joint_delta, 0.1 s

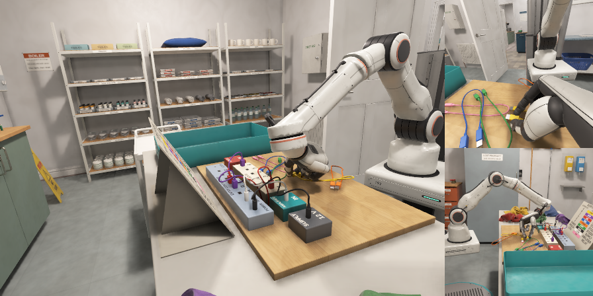R joints 7 40 82 -72 134 157, 495 -200 51, -21 -58 -79, -95 31 3, 0, tips 20 50 177, 23 79 178, 9 62 97, -14 57 87, -30 57 78. Torso joints 390. Base. Camera 1134 312 388, -53 -80 -29, -82 57 -6

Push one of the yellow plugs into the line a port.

R500492494480527476500t503520494i503482493m500500496r499501496l500501497 B500500500
